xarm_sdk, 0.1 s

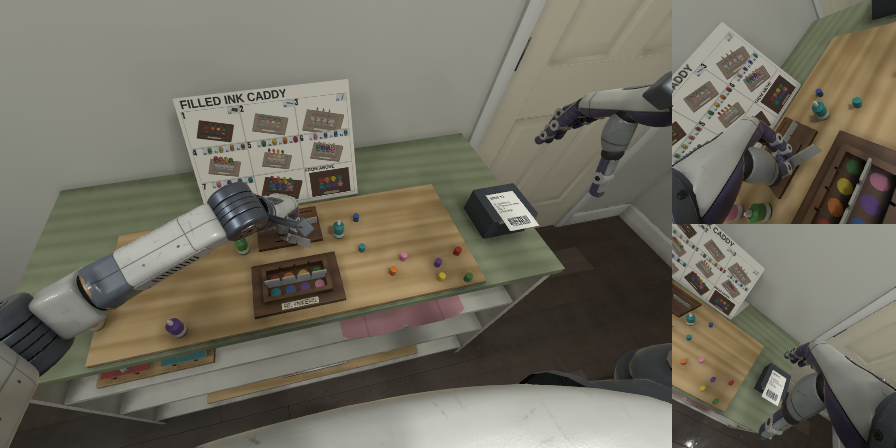R 386 -432 1146, 0 0 -100, 100 0 0, 96, tips 15 -12 123, 21 106 124, 4 106 125, -13 107 122, -28 104 102. L 530 2 893, 0 0 -100, -87 49 -1, 0, tips 15 -38 125, 24 -52 126, 7 -53 125, -10 -42 56, -22 -41 51. Base. Camera 122 -16 1448, 59 -13 -80, -22 -98 0
right.set_servo_cartesian([385.9, -432.3, 1145.7, 180.0, 0.0, 90.0])
right.set_gripper_position(850)
right.move_thumb(15.0, -12.0, 123.1)
right.move_index(21.1, 105.6, 124.2)
right.move_middle(4.0, 106.2, 125.3)
right.move_ring(-12.5, 106.7, 121.6)
right.move_little(-28.1, 104.4, 102.2)
left.set_servo_cartesian([530.4, 1.9, 892.6, -179.7, 0.0, -119.4])
left.set_gripper_position(0)
left.move_thumb(15.0, -38.4, 124.6)
left.move_index(24.4, -51.7, 125.7)
left.move_middle(6.5, -52.6, 125.0)
left.move_ring(-10.1, -42.0, 56.4)
left.move_little(-21.7, -41.5, 51.4)
base.move(0.0, 0.0, 0.0)

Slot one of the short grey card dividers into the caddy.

right.set_servo_cartesian([385.9, -432.1, 1145.7, 180.0, 0.0, 90.0])
left.set_servo_cartesian([519.5, -3.1, 892.7, -179.7, 0.1, -129.5])
left.move_thumb(16.1, -47.4, 121.3)
left.move_index(22.3, -46.7, 124.2)
left.move_middle(6.0, -47.8, 122.4)
left.move_ring(-10.6, -41.5, 56.9)
left.move_little(-21.3, -41.1, 51.7)
